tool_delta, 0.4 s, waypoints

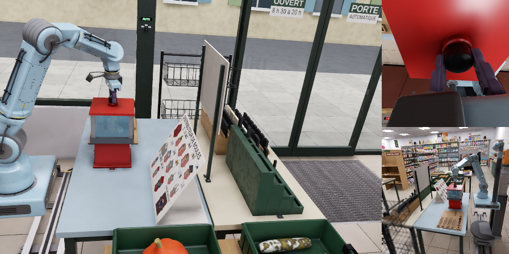R -300 521 1379, 0 100 1, 45 1 -89, 35. Base. Camera 1625, 4 42 91, 100 -9 0

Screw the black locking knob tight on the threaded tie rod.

R511508501499500601466 B500500500
